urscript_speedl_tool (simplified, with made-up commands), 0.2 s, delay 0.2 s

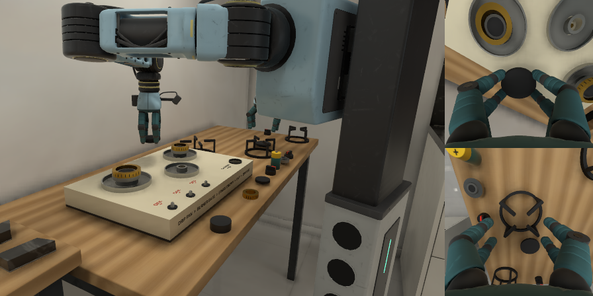R 167 246 1178, 0 100 0, -89 0 46, 78, tips 19 -47 131, 19 47 131, -19 47 131, -19 -47 131. L -207 231 897, 0 100 0, 12 0 -99, 39, tips 19 27 130, 19 -28 131, -19 -28 131, -19 27 131. Base. Camera 361, 1 28 96, 100 -3 0

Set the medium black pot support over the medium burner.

right: speedl(in_tool([-0.002, -0.001, 0.001, 0.00, 0.00, 0.00]), a=5)
right: rq_move(76)
right: set_thumb([0.000, 0.000, 0.000])
right: set_index([0.000, 0.000, 0.000])
right: set_middle([0.000, 0.000, 0.000])
right: set_ring([0.000, 0.000, 0.000])
left: speedl(in_tool([0.109, -0.053, 0.018, 0.00, 0.00, 0.00]), a=5)
left: rq_move(200)
left: set_thumb([0.000, 0.000, 0.000])
left: set_index([0.000, 0.000, 0.000])
left: set_middle([0.000, 0.000, 0.000])
left: set_ring([0.000, 0.000, 0.000])
set_base([0.000, 0.000, 0.00])
